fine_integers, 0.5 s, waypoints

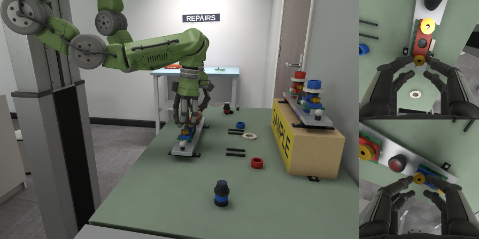R 424 -60 88, -11 -7 -99, 50 -87 0, 22, tips 18 -18 147, 18 20 147, -18 17 146, -18 -17 146. L 436 134 85, 0 0 -100, -98 -20 0, 22, tips 19 19 147, 18 -19 147, -18 -17 146, -18 18 146. Base. Camera 589 -826 366, -22 92 -33, 97 22 -2
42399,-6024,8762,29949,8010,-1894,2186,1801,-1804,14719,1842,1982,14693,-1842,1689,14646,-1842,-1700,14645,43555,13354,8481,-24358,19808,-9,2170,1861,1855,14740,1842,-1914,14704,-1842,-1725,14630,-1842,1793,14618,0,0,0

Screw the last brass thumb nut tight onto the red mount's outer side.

42496,-4278,8715,30422,-8799,-1813,478,1876,-646,14263,1842,529,14099,-1842,471,14118,-1842,-484,14118,45217,12780,8420,-10529,29363,101,282,1883,679,14259,1842,-414,14108,-1842,-541,14204,-1842,585,14190,-15,-3,0
